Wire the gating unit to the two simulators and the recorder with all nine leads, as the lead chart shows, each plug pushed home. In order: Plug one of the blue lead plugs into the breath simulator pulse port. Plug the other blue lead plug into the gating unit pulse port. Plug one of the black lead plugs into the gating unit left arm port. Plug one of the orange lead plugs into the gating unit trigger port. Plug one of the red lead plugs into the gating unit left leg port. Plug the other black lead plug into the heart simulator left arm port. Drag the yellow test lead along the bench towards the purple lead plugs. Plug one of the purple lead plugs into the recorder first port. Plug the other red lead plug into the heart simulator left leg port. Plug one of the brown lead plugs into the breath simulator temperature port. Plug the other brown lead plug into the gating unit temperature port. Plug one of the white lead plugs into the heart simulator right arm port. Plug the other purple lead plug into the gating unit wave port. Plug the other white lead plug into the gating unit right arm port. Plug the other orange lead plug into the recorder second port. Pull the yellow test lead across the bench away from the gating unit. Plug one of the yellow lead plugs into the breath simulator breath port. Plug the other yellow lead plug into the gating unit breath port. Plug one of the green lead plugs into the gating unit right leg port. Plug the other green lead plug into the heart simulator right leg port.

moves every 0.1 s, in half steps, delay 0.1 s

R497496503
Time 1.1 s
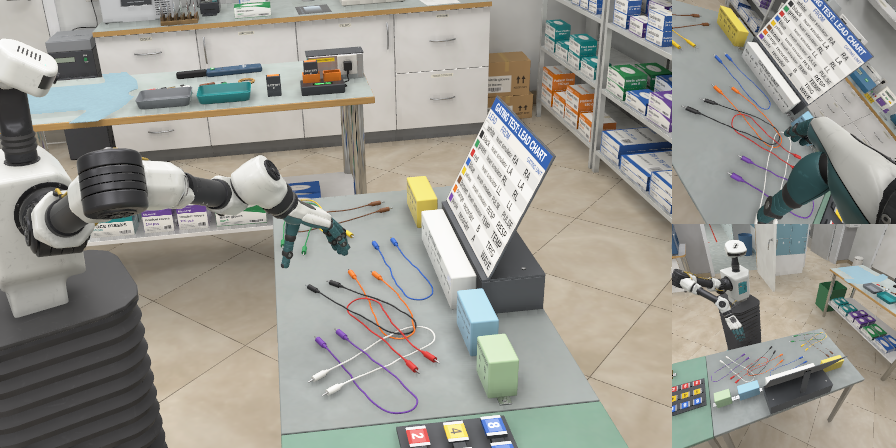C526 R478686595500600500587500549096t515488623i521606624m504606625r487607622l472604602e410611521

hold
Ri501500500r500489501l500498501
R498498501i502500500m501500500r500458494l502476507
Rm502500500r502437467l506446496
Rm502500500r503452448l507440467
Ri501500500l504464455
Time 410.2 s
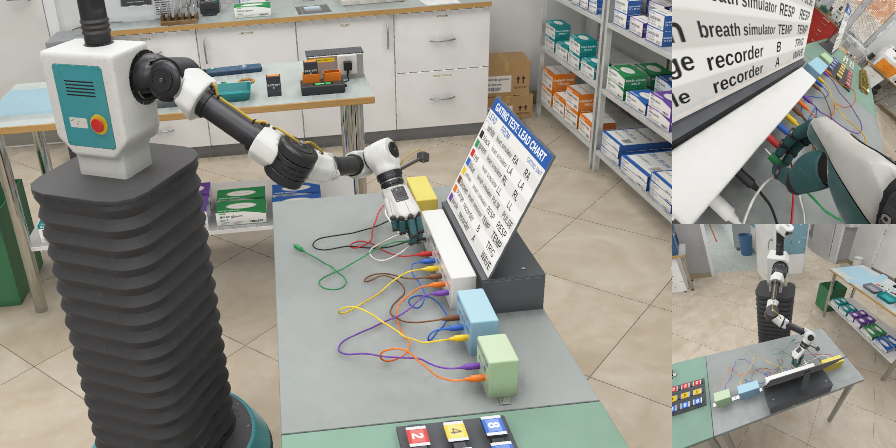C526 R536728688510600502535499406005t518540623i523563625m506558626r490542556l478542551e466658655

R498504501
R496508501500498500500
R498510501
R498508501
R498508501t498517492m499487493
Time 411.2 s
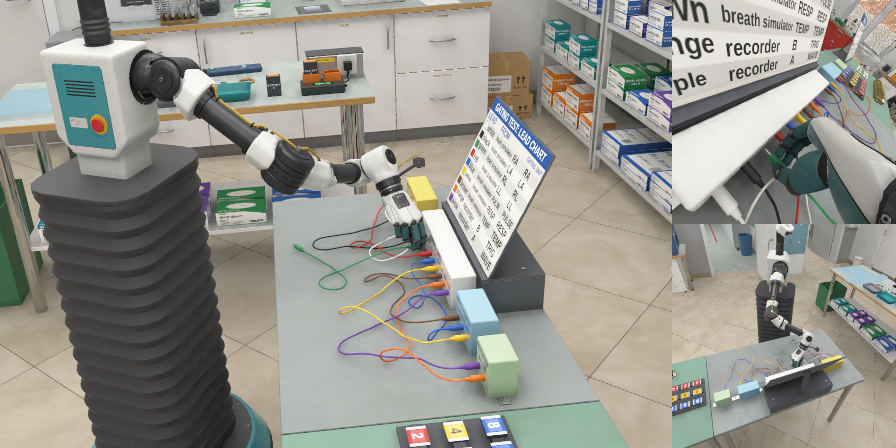C526 R537732688510599503541499409005t518540623i523563625m506558625r490542556l478542551e463663657

R507496502
R505496503
R504496505
R505496503
R505496503
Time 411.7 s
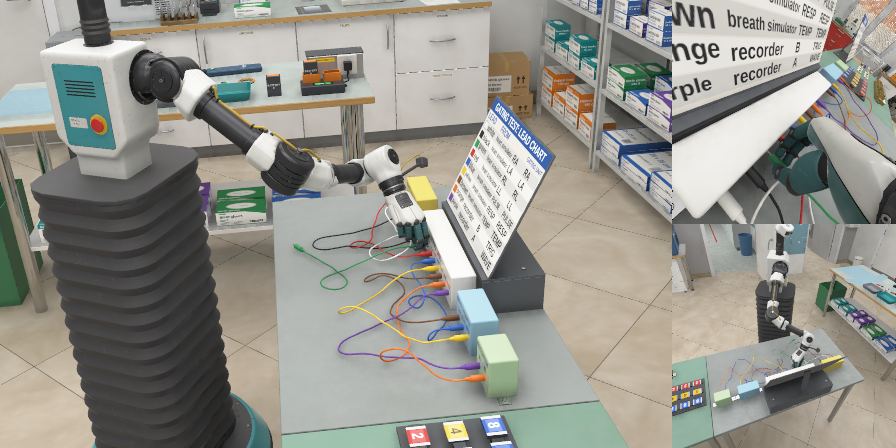C526 R539732688510599503541499409005t517540623i523563625m506558625r490542556l478542551e463664659

R505496503
R507496505
R507496505
R507496505
hold
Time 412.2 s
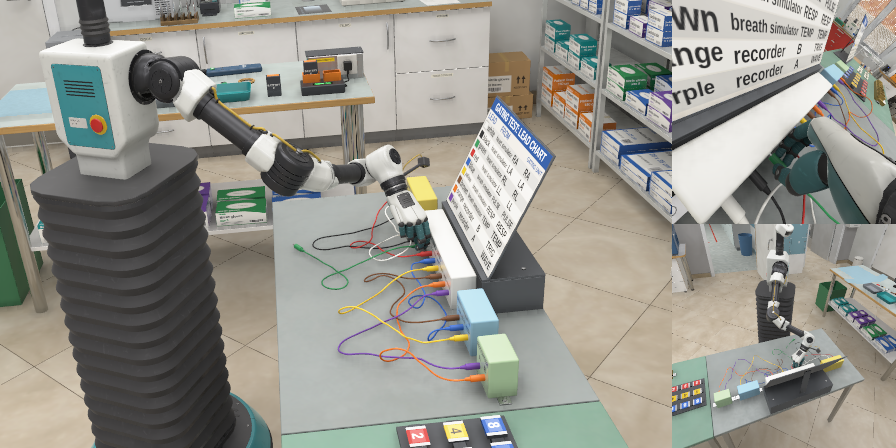C526 R540732688510599503541499409005t517540623i523563625m506558625r490542556l478542551e463665660

R498496501500500500500
R497496503
hold
hold
hold
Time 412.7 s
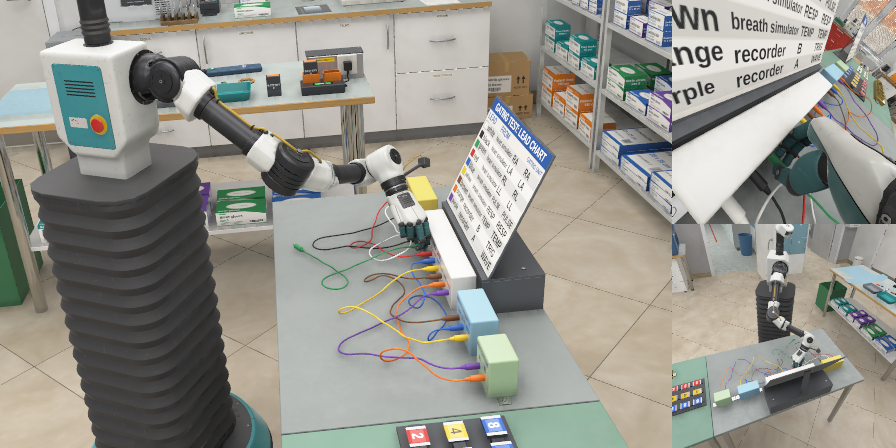C526 R540732688510600503540499408005t517540623i523563625m506558625r490542556l478542551e463665660

hold
Rt499516494m500489495
Rt499507498i500498500m500495498
R498496504500500497500t500499500i500501500m500501500
Rt500498500i500502500m500502500
R498496501
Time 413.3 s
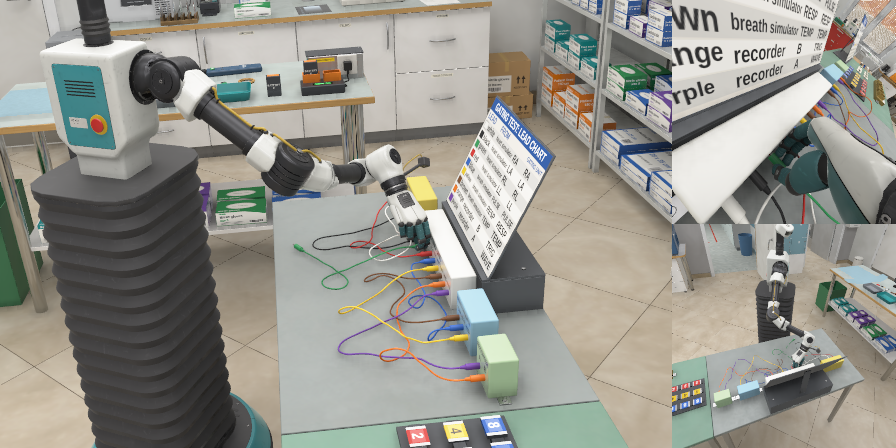C526 R540732689511599503540498408008t517539623i523564625m506559626r490542556l478542551e463665660

R498496501
hold
R496498501500508500500
R494500500500520500500m499499499
R493502498502528499500
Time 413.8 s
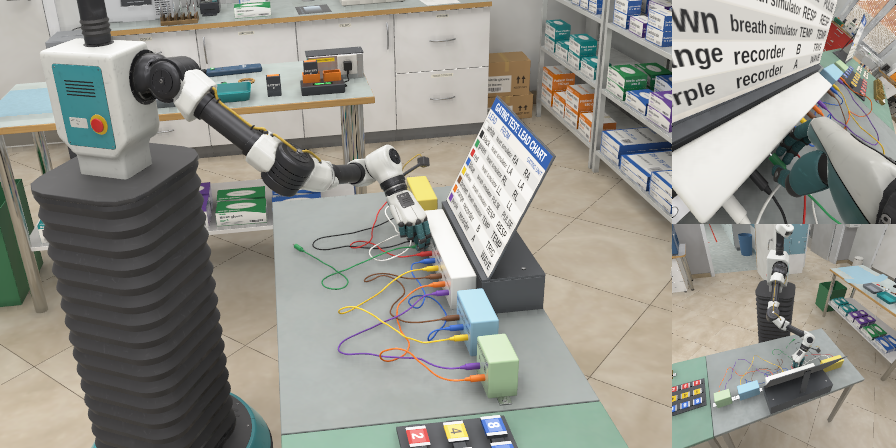C526 R540732689511599503537498407010t517538623i523565625m506560626r490542556l478542551e463666662

R490502498502530499500i500498500
R489502496502530499500i500495500m500499500
R492500497502530499500i500495500
R493500498502522499500
R494498500500512500500t499501499i500497499
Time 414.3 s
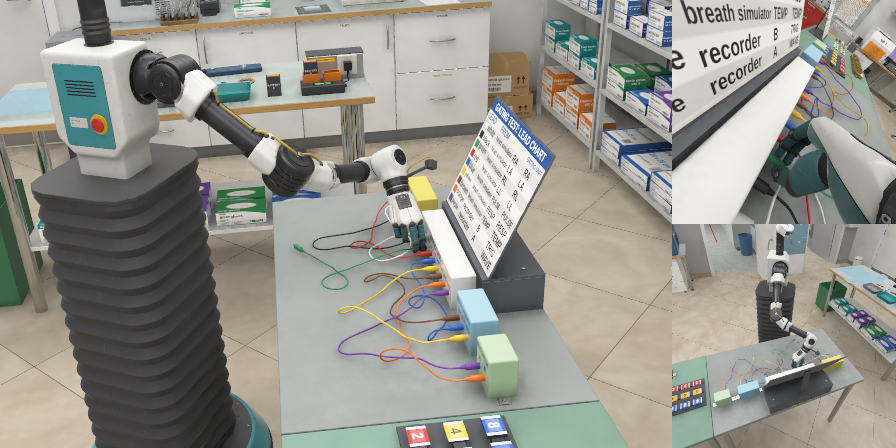C526 R538733688512599501513500401009t518537623i523561625m505559625r490542556l478542551e463669668

hold
Rt499502499i500497499
hold
Rt497495501i501502500m501496500r500498510l501497509
R496498498
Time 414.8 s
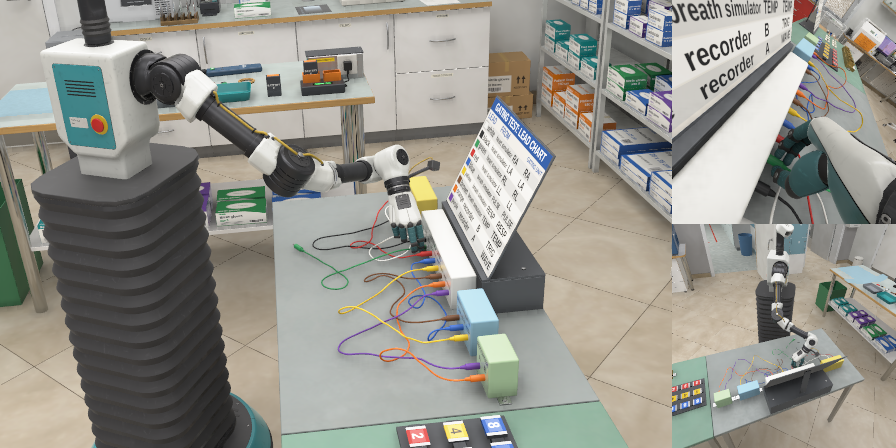C526 R538734688512599501509500400009t517535623i523561625m506558625r490541559l478541553e463669669

R496498495t498496501i500502501m501498500
Rt500507498i499497499m500498498r500500501l500500501
R500496500t502520494i498491498m499493496r500500497l500500498
R503496503t503529488i498486495m499488493l501500497
R507494505r500500497
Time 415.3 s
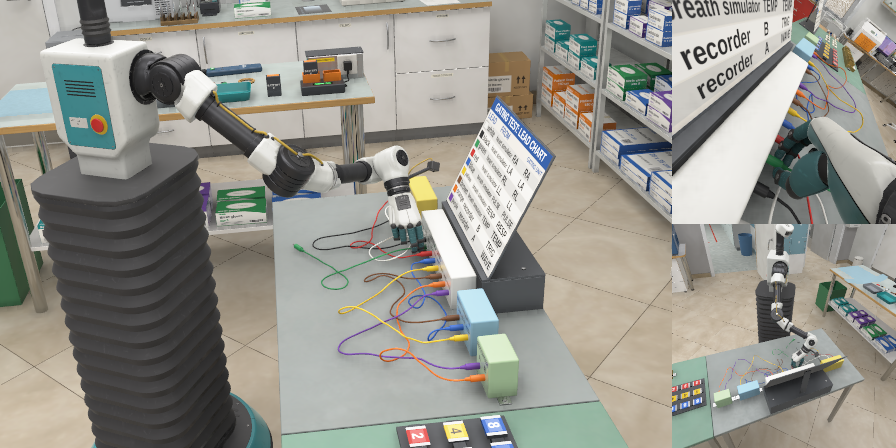C526 R538734687512599501509500400006t515537623i523559624m506556624r490540563l479539558e463670669

R511494506t504526488i499488495m499487493r500500497l501501497
R515494508t504526488
R518494508m499486493r500500497l500500498
R522494510t505526488i498487495l500500498
R522494510t505527488r500501497l500500498
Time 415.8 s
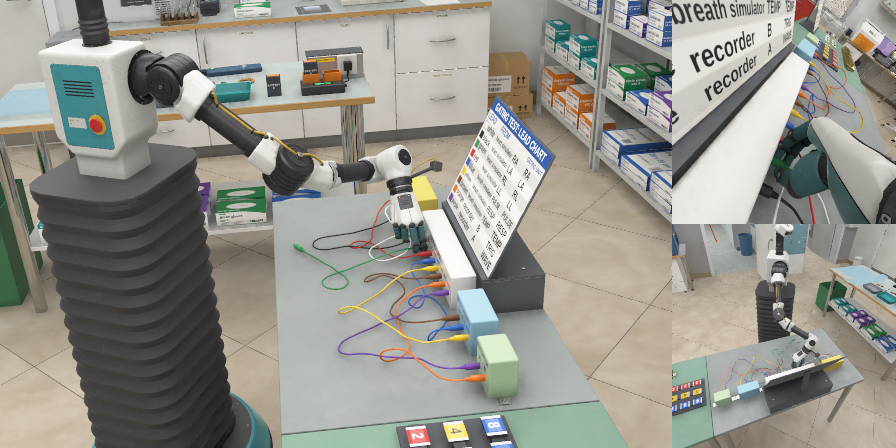C526 R540734688511599500509499400005t513537623i524559624m506557625r490540559l479539554e463671673

R519494510500498497500
Rl500501498
Rr499501498
hold
hold
R504496505500498497500t504518493i498491497m499490496r500501500l500501500
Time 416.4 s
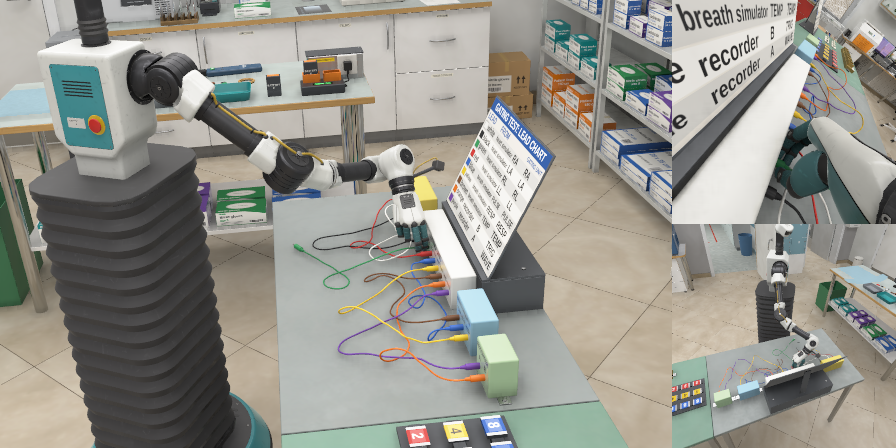C526 R541734688511599500509499400005t512537623i524559624m506557625r490542556l478541551e463671676

R497496500500500497500t501504499i500498499m500498499r501500500l500500501
R494498500499500498500t500498500i500501500m500501500l500499500
R494494500t500497500i500504500m500504500r500499500l500499500
R480474496t500496500i500504500m500505500
R460450497i500503500
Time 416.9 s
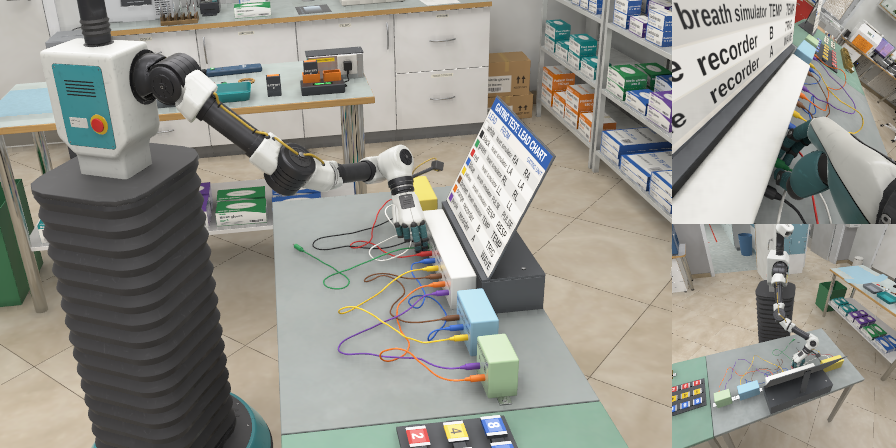C526 R540734688512599499509498400012t512534623i524562624m506560625r490541556l478540551e463669670

R444434525500494500500t500497500i500499500m500503500r500499502l501500502
R437434552501486502500t501497501i500500501m500502500r500500504l501498503
R433456561500468503500t502498501m500502500r500499503l501499505
R431484552500448506500t502498501i500501501r500500506l500500503
R431510539498438507500i500501500l500500502
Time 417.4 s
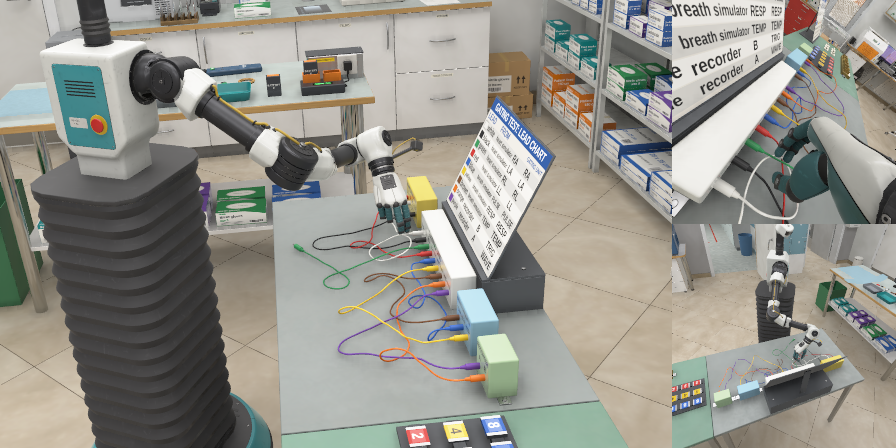C526 R526721696512599501524498403019t514530624i524564625m506564625r490540560l479539556e465659656

R434522531498434507500r500500504l500500502
R436516530500434506500
R434506534498434504500r500500502l501500502
R427496545498436504500
R420494554498434504500l500500501
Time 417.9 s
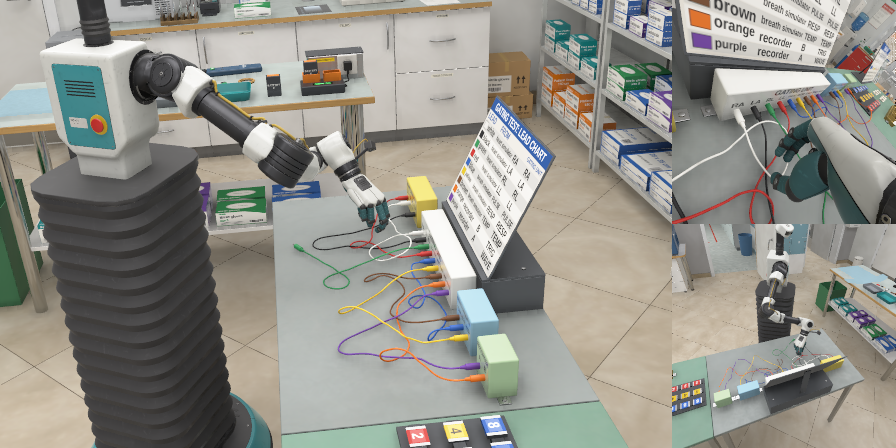C526 R510725704506600504572498431021t514529624i524564625m506565625r490540566l479539559e462655646

R420494557497434503500
R420496554497434503500
R420496546496436501500
R420496536496436501500
R418498513496438501500
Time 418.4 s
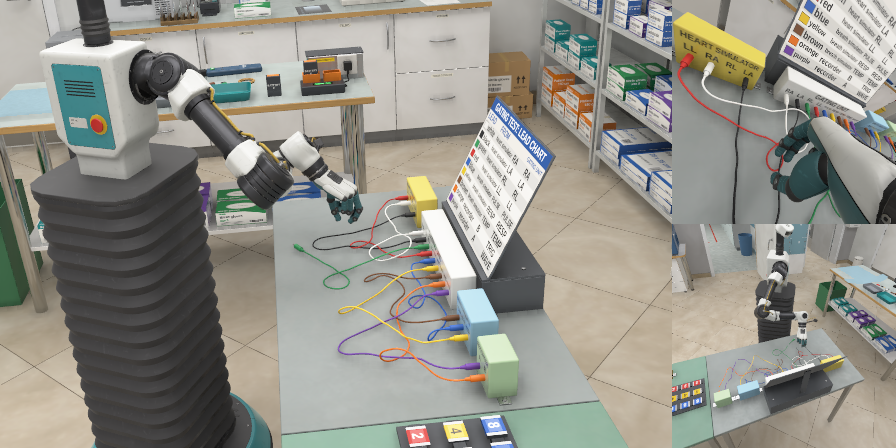C526 R490724716502600503598499481021t514529624i524565625m506565625r490540566l478539559e447667640

R420498493496444501500
R432498477498464501500
R454498474500484503500
R474500483
R490500498500500500500
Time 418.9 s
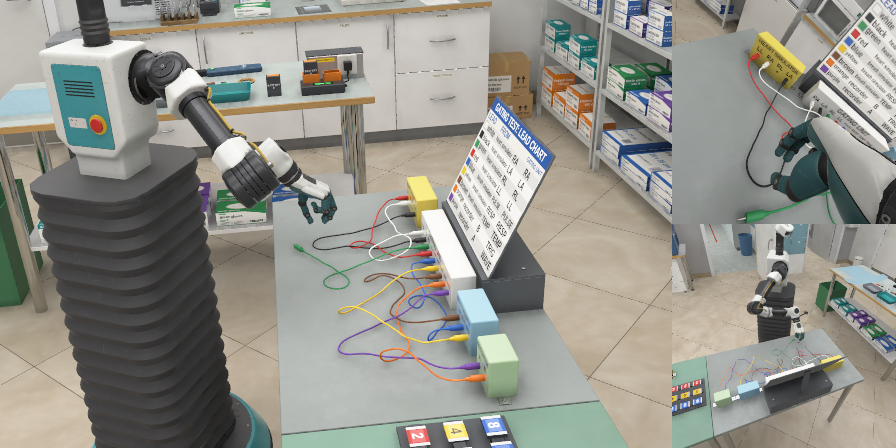C526 R474723712500600501599500514021t514529624i524565625m506565625r490540566l478539559e449654630

hold
hold
hold
R497500503
B499500500
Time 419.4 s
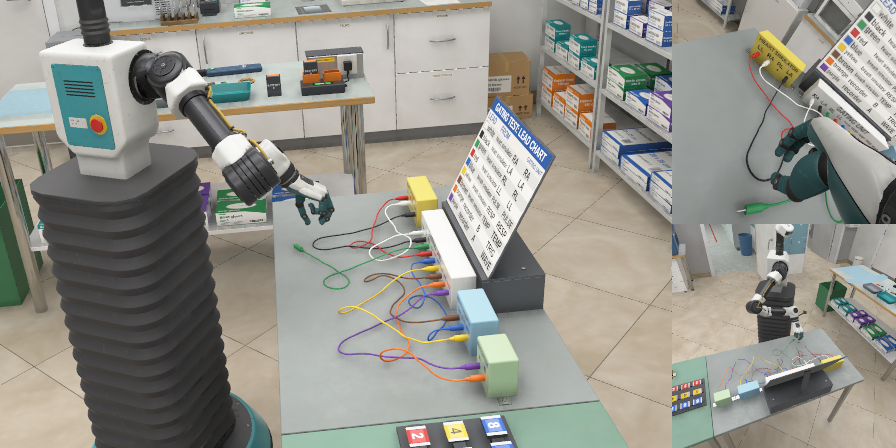C526 R474723712500600501599499513021t514529624i524565625m506565625r490540566l478539559e447656629

B494497500
B485492499
B476488499
B471485499
B470484499
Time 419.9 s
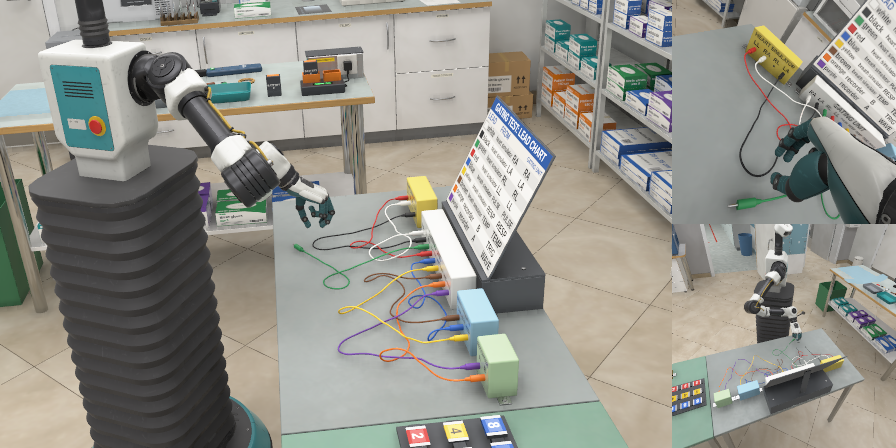C526 R474724704500600501599500513021t514529624i524565625m506565625r490540566l478539559e448655619

B473486499
B480490499
B490495500
hold
hold
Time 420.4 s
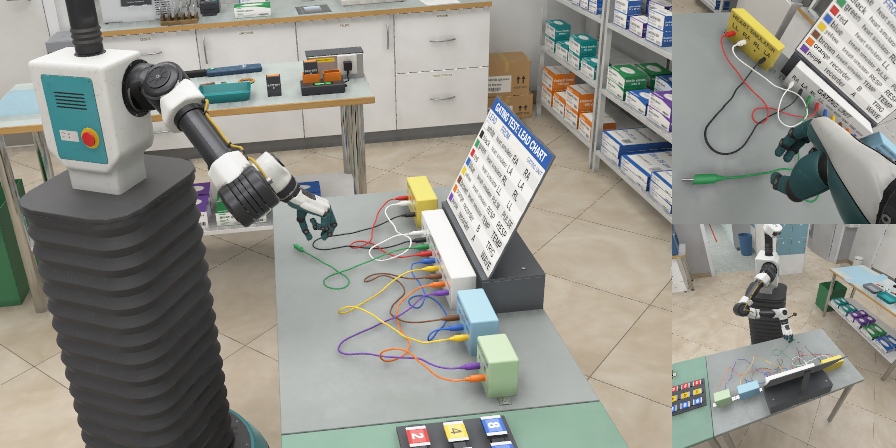C526 R476723690500600502599499513021t514529624i524565625m506565625r490540566l478539559e447657609

hold
hold
hold
hold
hold
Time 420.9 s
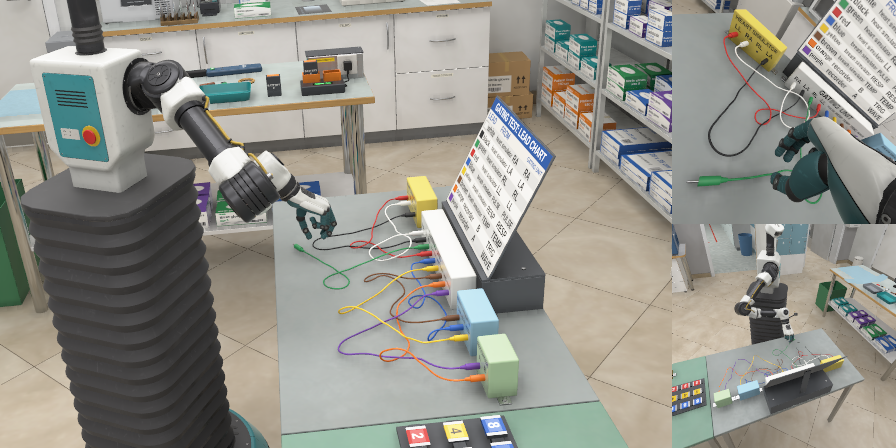C526 R475724691500600501599499513021t514529624i524565625m506565625r490540566l478539559e448656609

hold
hold
hold
R488500513500490500500
R477502523503478500500
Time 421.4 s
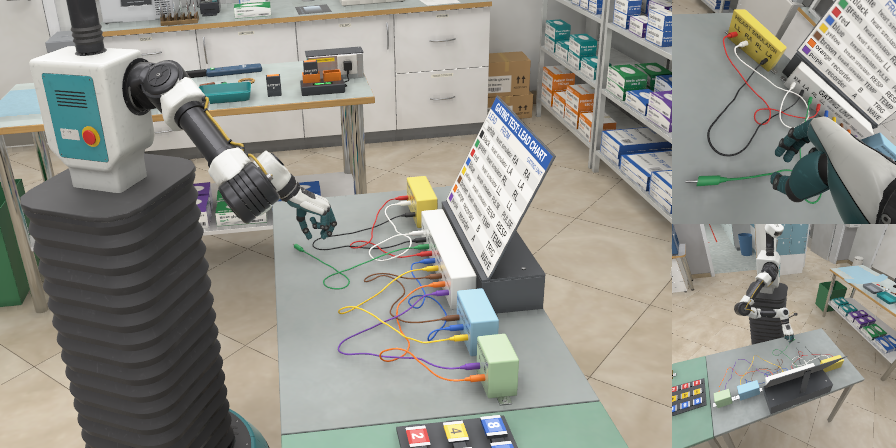C526 R475724692500600501599499513021t514529624i524565625m506565625r490540566l478539559e446657609

R471504531504466502500
R468506533505456503500
R471510533505452503500
R472514529505454503500
R478518524505464503500
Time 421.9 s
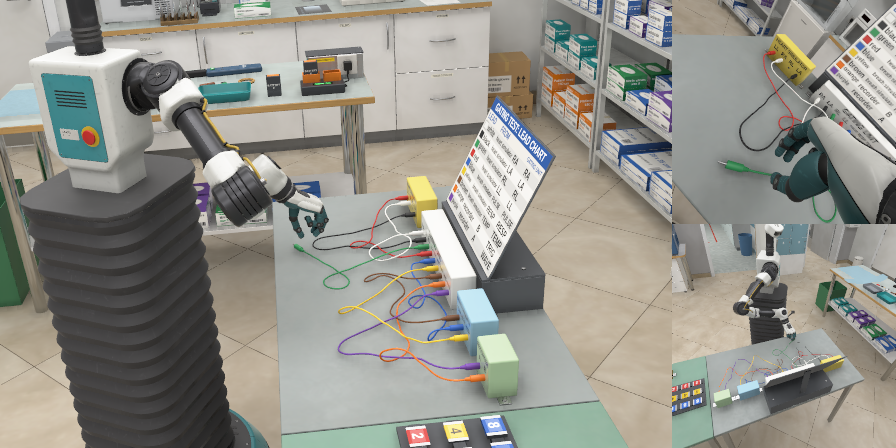C526 R469725698498600505589500545021t514529624i524565625m506565625r490540566l478539559e446655607

R483518520504476502500
R488512513501488502500
hold
hold
hold
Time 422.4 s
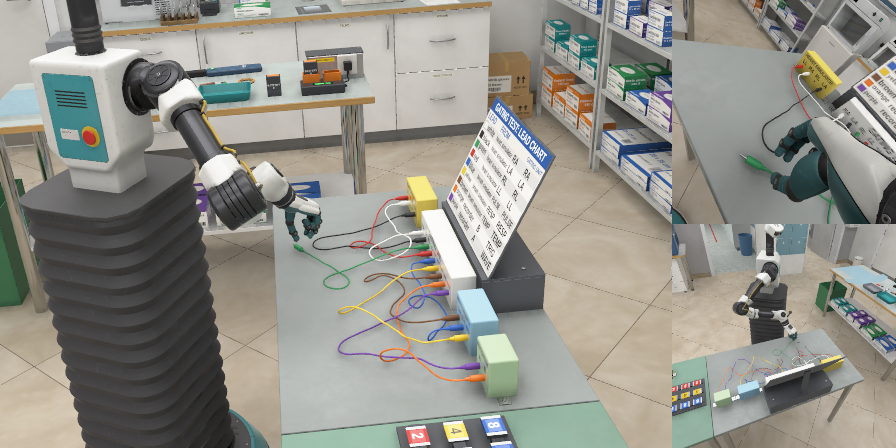C526 R466728701495600506581500558021t514529624i524565625m506565625r490540566l478539559e442658606

hold
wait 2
R498498504
hold
R500500506
hold
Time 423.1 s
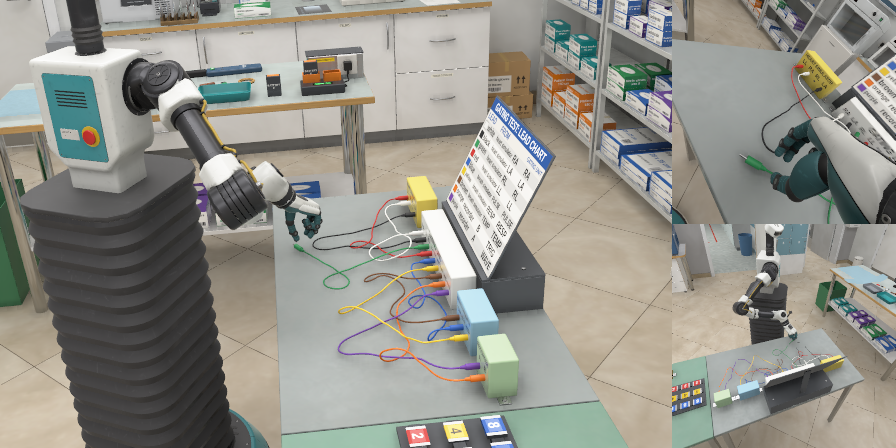C526 R466728701495600506581500558021t514529624i524565625m506565625r490540566l478539559e442659606

hold
hold
R488504516
R478514530
R475526535
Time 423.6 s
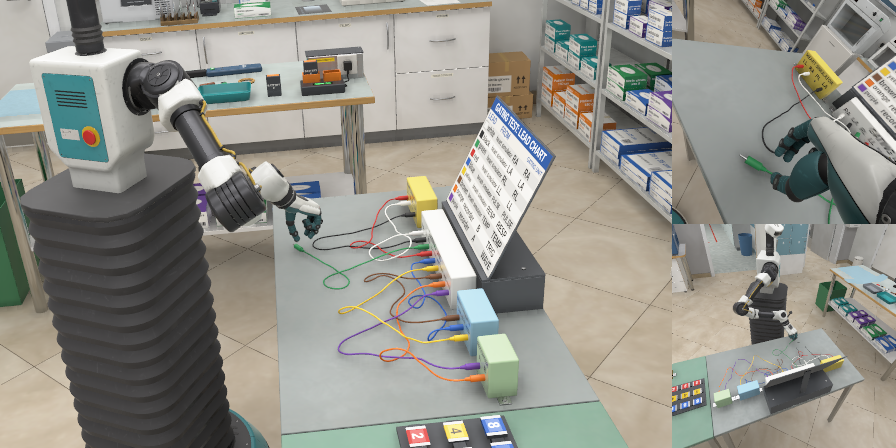C526 R465729703495600506581500558021t514529624i524565625m506565625r490540566l478539559e431668608

R480534528
R489534518
R495532507
R500526503
R498518501
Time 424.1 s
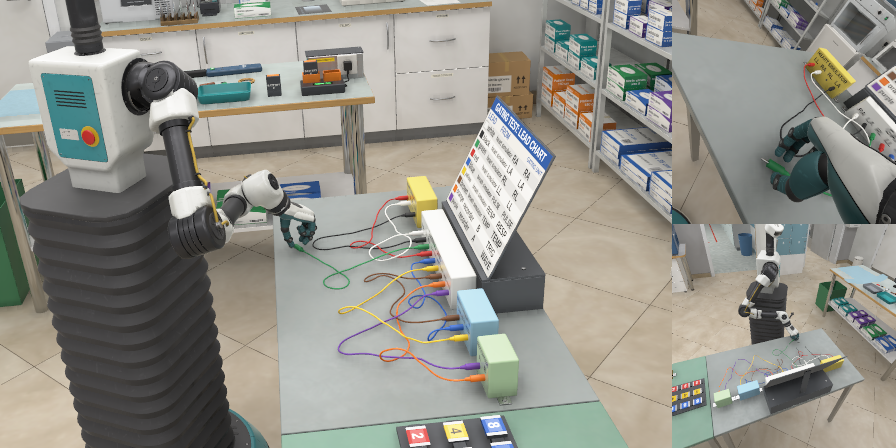C526 R462738707495600506581500558021t514529624i524565625m506565625r490540566l478539559e416680615

R498508501
hold
R498500501
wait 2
Rt501505500i500495500m500496501
R500500500
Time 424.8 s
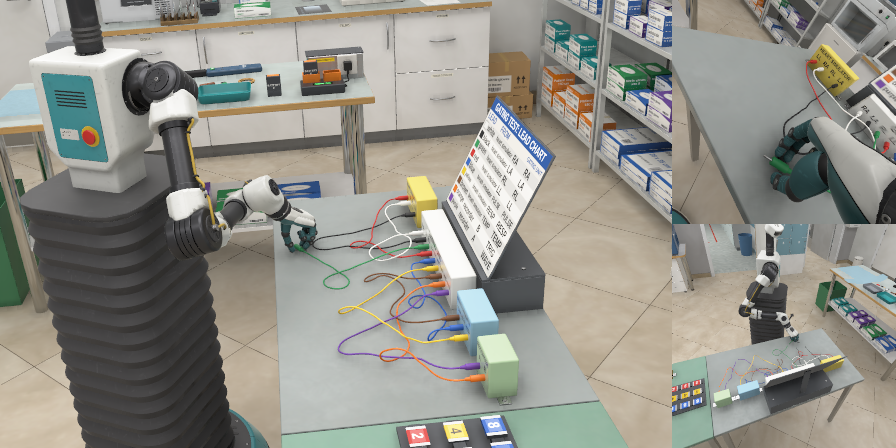C526 R462739707495600506581500558021t514529624i524564625m506564625r490540566l478539559e416681615

Rt500505500i500495500m500496500
Rt500504500i500495500m500495500
R498500501500502500500t500504500i500495500m500495500
Rt500501499i500499499m500501500
R498502501t501510497i499496498m500498498r500500499l501500499
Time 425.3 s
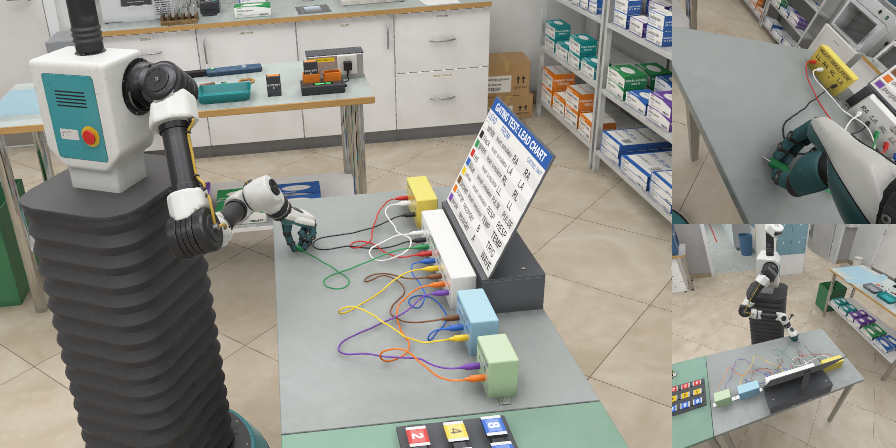C526 R462739707496600506582500558010t515534625i524558626m506558626r490540566l478539559e416681615

R498500501t502519493i498493497m499494496r500500497l501501498
R500486503t503523491i498489496m499490496l501501497
R502470506r500500497
R511452509500506500500t502520492r500500497l500500498
R517442514499514498500i497489496r500500497l500500498
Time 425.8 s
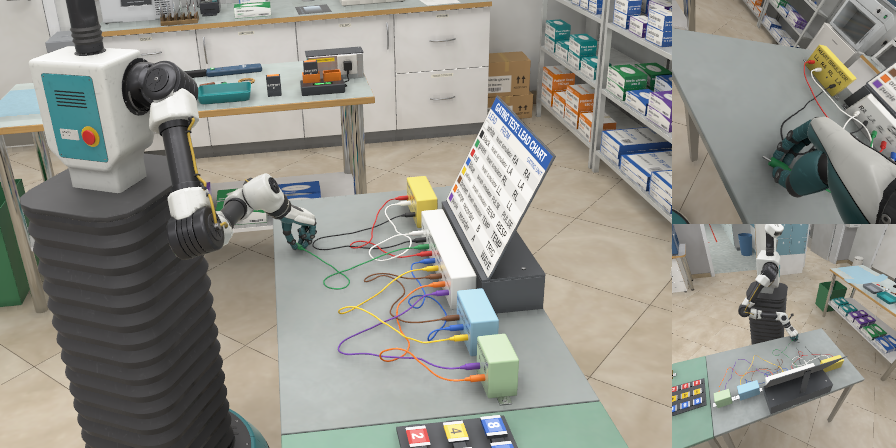C526 R463736707496600506582500557007t515536624i524558625m506559625r490540563l479540556e420679614

R527442519497532500500r500500497l500500498
R534452524496548498500
R537464524495558497500r500500497l500501498
R537472524493562498500
R538478525494562500500
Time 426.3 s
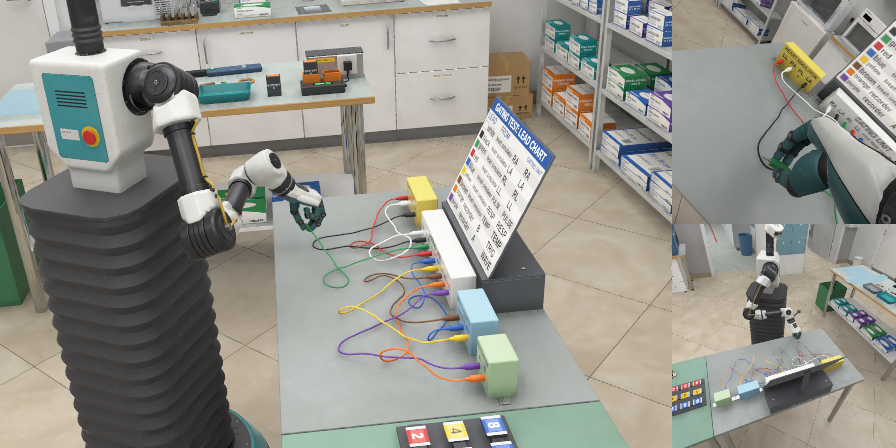C526 R471725711499600505597500525007t515536624i523558625m506559625r491540558l479540553e419690630

R541484525494562500500r499501499l500501498
R546488526493560501500
R551490528493556501500
R552492529494542500500m500490495r500501499
R546494526497524500500
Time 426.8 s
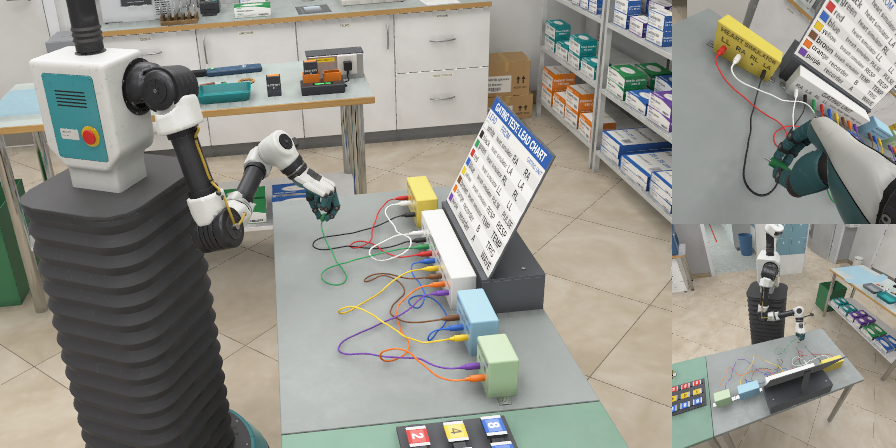C526 R482722717499600501597501475007t515536624i523558625m506559625r490541557l478542551e424697656

R529494515
R511496506499502498500r500502499
hold
hold
hold
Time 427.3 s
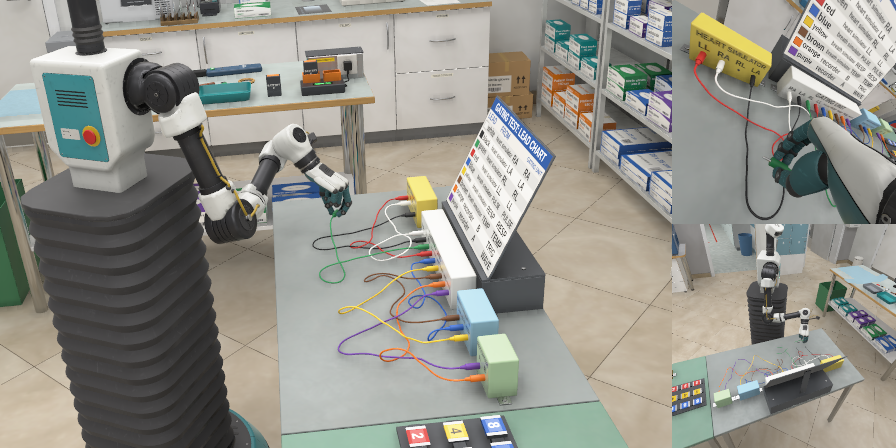C526 R488721719500600500595500469007t515536624i523558625m506558625r490543556l478542551e427696659

hold
R497498500
hold
hold
hold
B502501498
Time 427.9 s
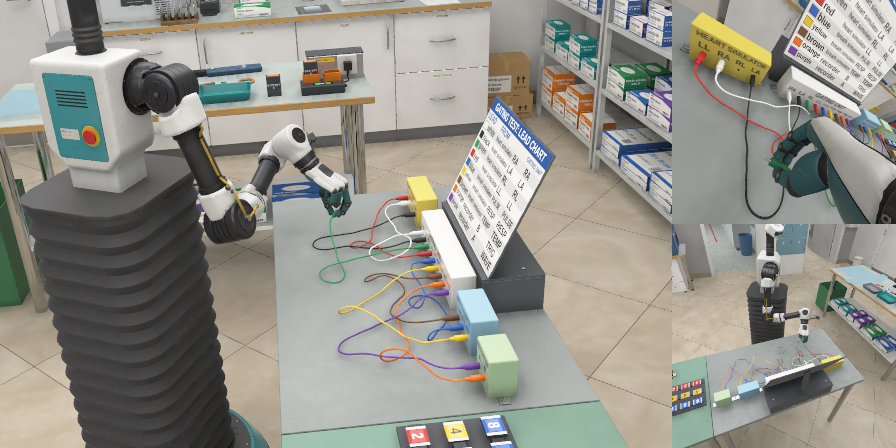C526 R487721719500600500595500469007t515536624i523558625m506558625r490543556l478542551e427696659

B509503494
B518506487
B527510480
B535513475
B541514471
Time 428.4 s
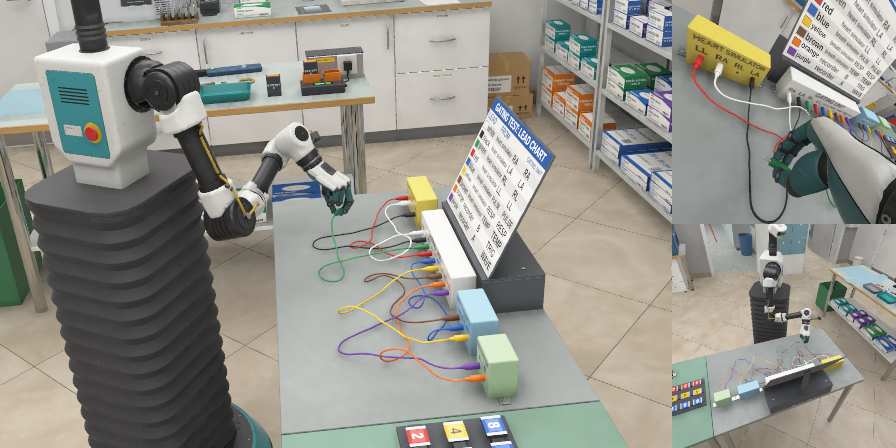C526 R490721723500600500593500463007t515536624i523558625m506558625r490543556l478542551e426696668

B546515467
B547516466
B547517466
B544515468
B540514471
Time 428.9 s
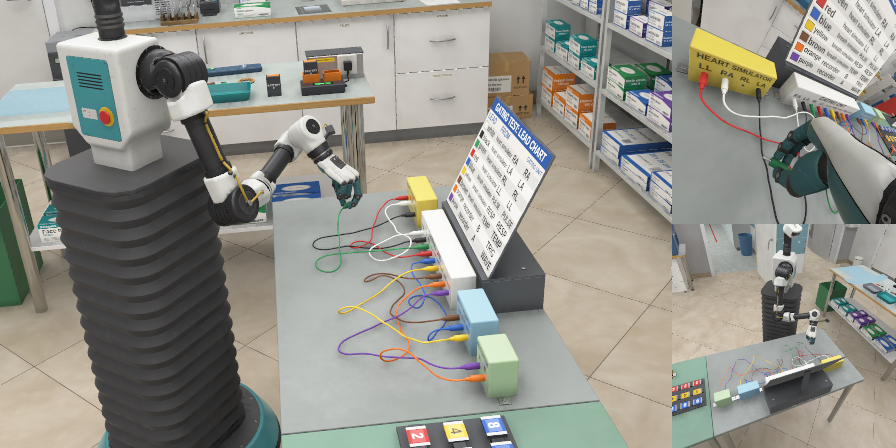C526 R497721734500600500588500452007t515536624i523558625m506558625r490543556l478542551e427696685

B534512475
B526509481
B517506488
hold
hold
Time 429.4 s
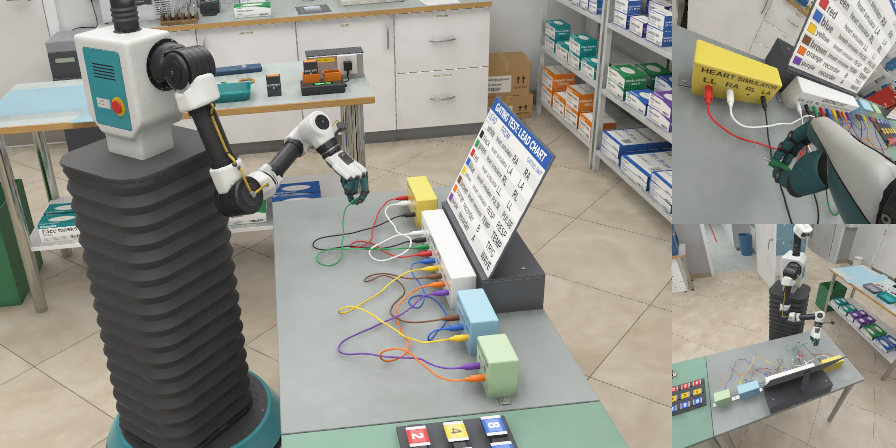C526 R501722738500600499585500447007t515536624i523558625m506558625r490543556l478542551e428696693

hold
hold
hold
hold
hold
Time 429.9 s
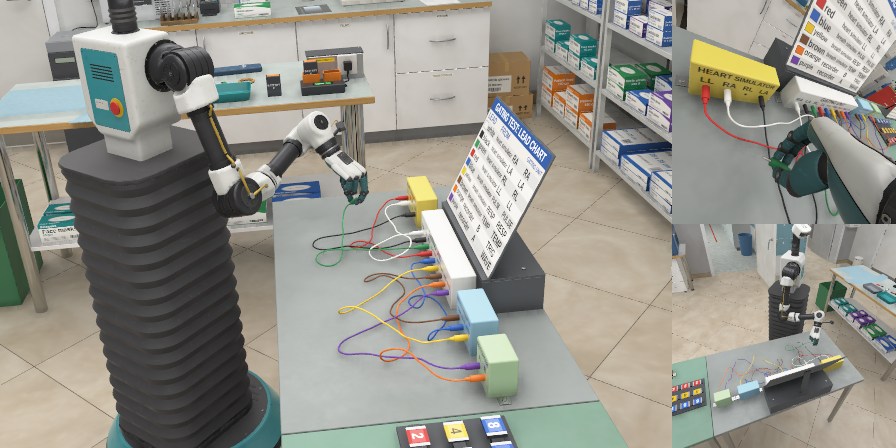C526 R500721738500600500585500447007t515536624i523558625m506558625r490543556l478542551e427696694

hold
hold
R518498505502510499500
R538500510502522499500
R552502513503538497500
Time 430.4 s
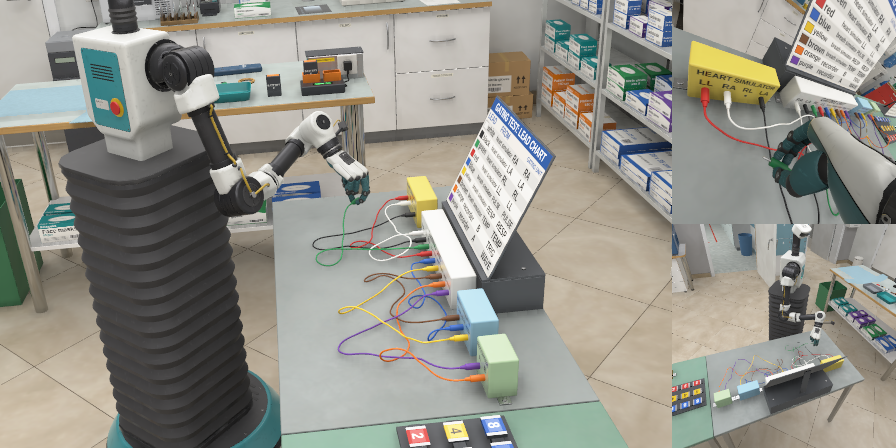C526 R504722738500600501581500441007t515536624i523558625m506558625r490543556l478542551e431696697

R553504515503550497500
R550504515502556496500
R546506513502558496500
R542510511502558496500
R542514511503558495500
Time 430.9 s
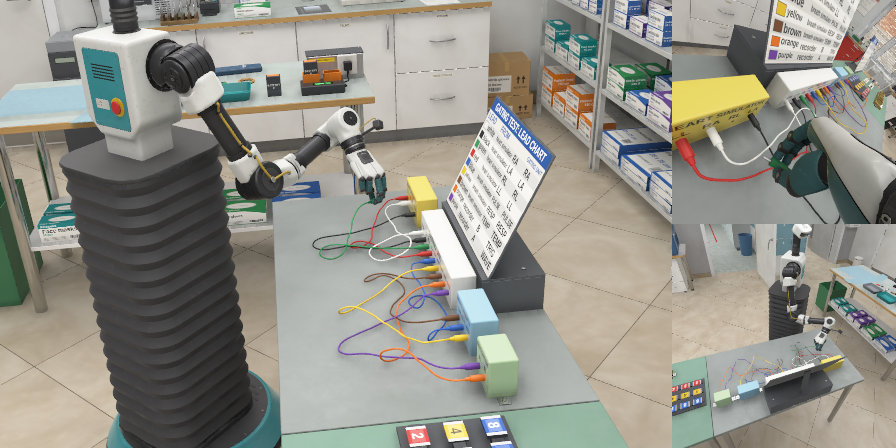C526 R517724742504600502545500411007t515536624i523558625m506558625r490543556l478542551e442691713

R545518512502556493500
R546524510500552494500
R540530510500536497500
R532532506500520497500
R515520502
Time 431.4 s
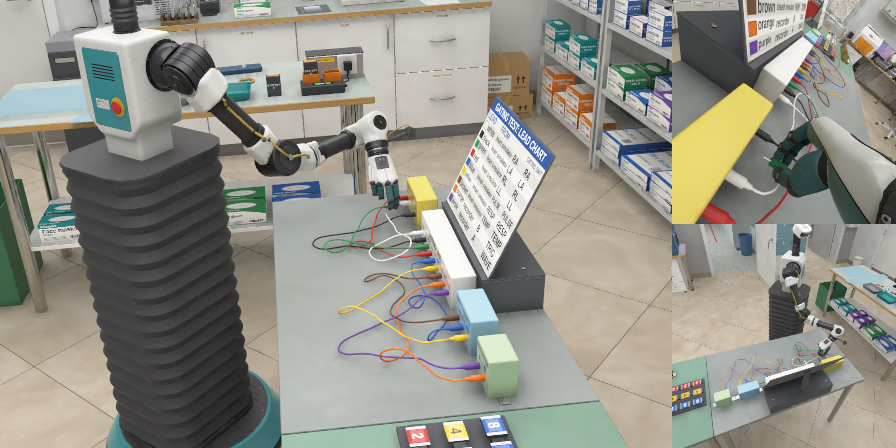C526 R528732744507600500510500401007t515536624i523558625m506558625r490543556l478542551e452682728

hold
hold
hold
hold
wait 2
R499494498
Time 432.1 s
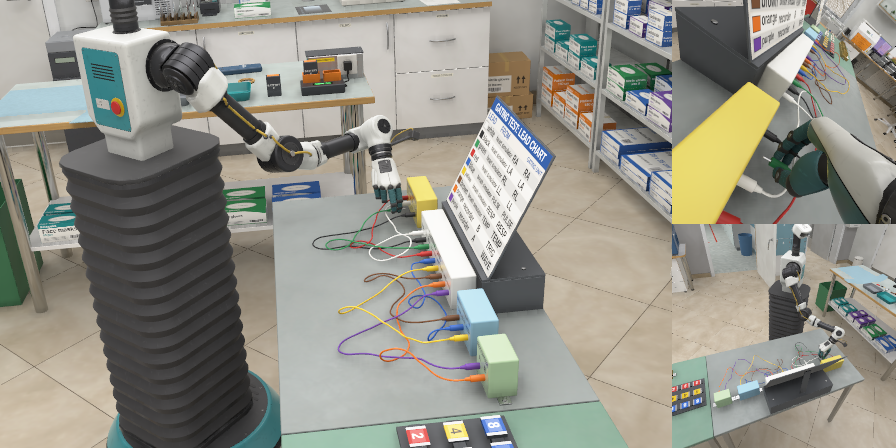C526 R529733744508600500510500400007t515536624i523558625m506558625r490543556l478542551e453682728

hold
hold
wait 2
R501498502500504500500
R507498502500506500500
R510498505500506500500
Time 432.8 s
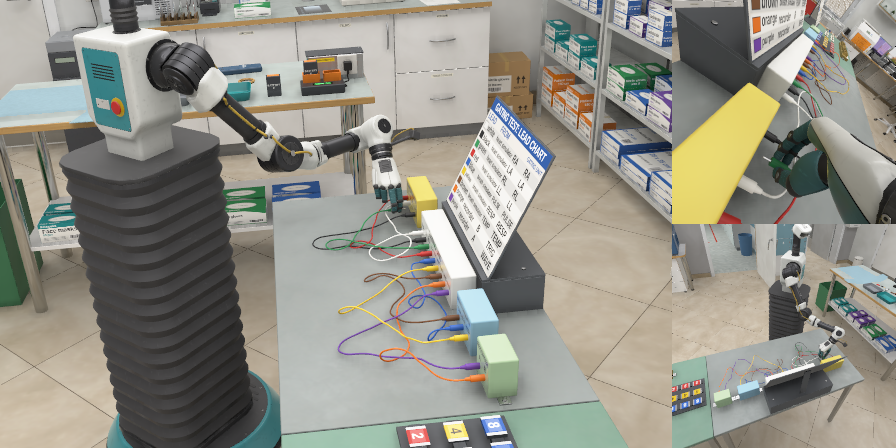C526 R529733744508600500508500400007t515536624i523558625m506558625r490543556l478542551e454681729

R510498502
R510496502
R508496501
R508496501
R508496501
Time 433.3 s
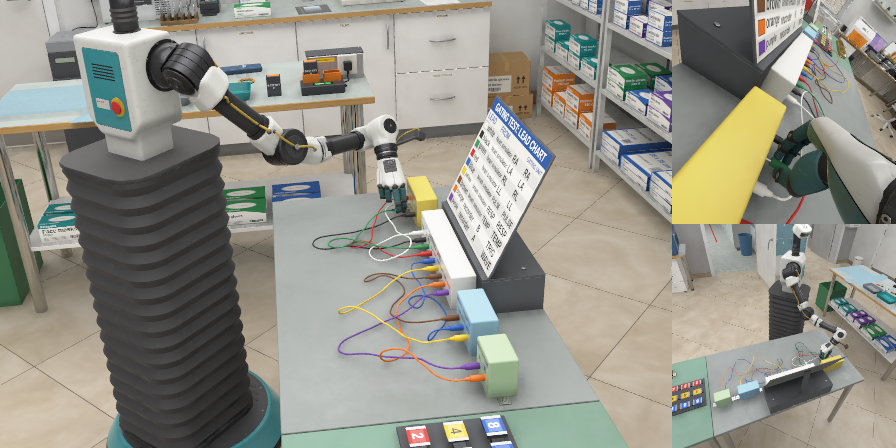C526 R532733745508600500506500400007t515536624i523558625m506558625r490543556l478542551e456678732

R510494499
R510494502
R510494502
R508496503
R508494503502500499500
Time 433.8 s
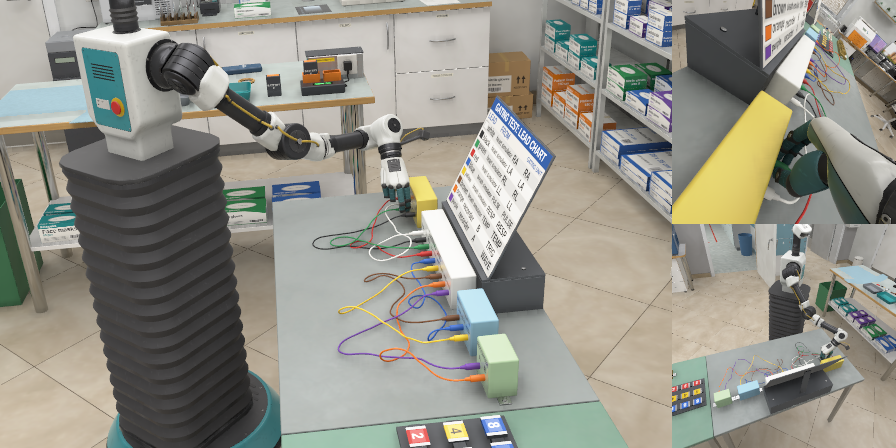C526 R535733745507600500506499400007t514536624i523558625m506558625r490543556l478542551e458675734

R510494505
R508496503
hold
hold
R501496502t503517494i499490497
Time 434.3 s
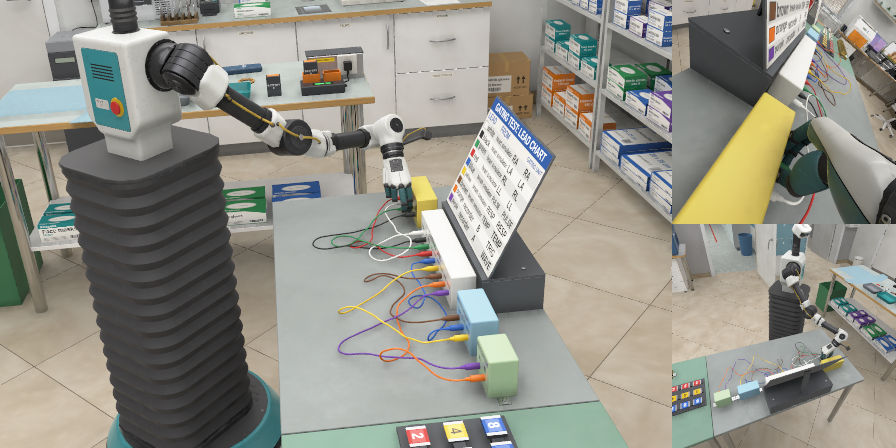C526 R536733745507600500506500400007t514536624i523558625m506558624r490543556l478542551e459674735

R498496501500500500500t501508497i500495498m499496498
R492498499500498497500t500499500i500501500m500501500
R483500499500494494500t500498500i499503500m500503500
R479502497502494493500t500498500i499503500
R479500497500496494500
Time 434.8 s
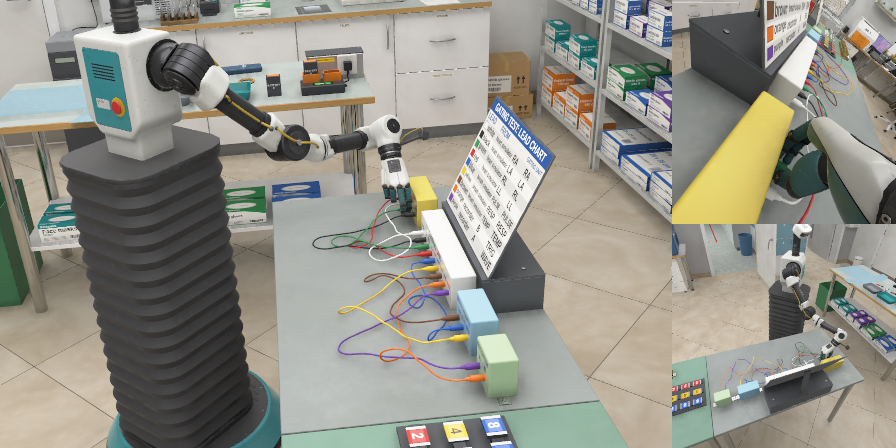C526 R534734745510599501509500400012t514534624i523561626m506561625r490543556l478542551e456678732

R486498496
Rt500499500r500498504l500499503
Rt500498500i501501500
hold
R497496500m500501501r500500502l500500502
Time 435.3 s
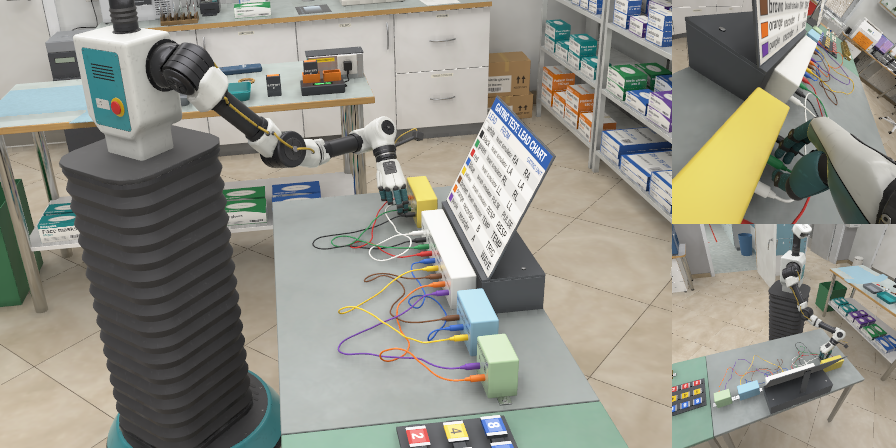C526 R533734745511599501509500400015t514532624i523562625m506561624r490541559l478541553e455680730

Rt501504501i500495500m500497501r500499507l501498506
Rm500496501
Rt501505500i500494500m500495500l501499504
Rt500501500i500499500m500494500
Rm500494499
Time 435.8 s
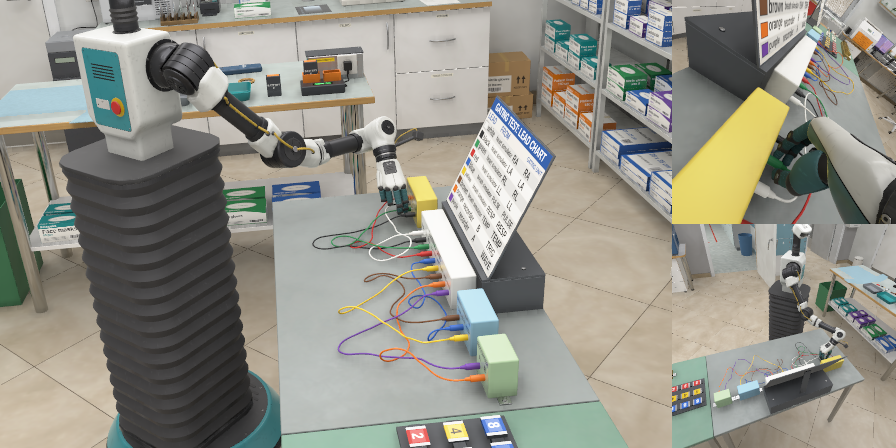C526 R533734745511599501509500400009t515534625i524559626m506557626r490540566l479539560e455680730

Rt501507498i499494498m500498498
Rt502520493i498489496m499494496r500500498l500501498
Rt503530487i497484494m499489493r500500497l501500497
Rt504532485i497483493m499486493r500500497l501500497
Rr500500497l501500497
